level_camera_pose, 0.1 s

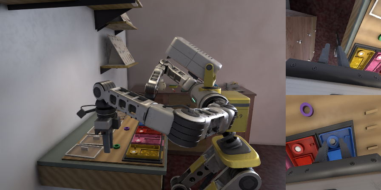R 3 423 1077, -18 98 10, 16 -7 98, 31. L -129 337 599, 0 100 0, 15 0 99, 22. Base. Camera 479, 0 24 97, 100 2 0
R501606519482598510516493598031 L468584400500600500515500599022 B500500500

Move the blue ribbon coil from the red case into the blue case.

R501606519481598510515493599031
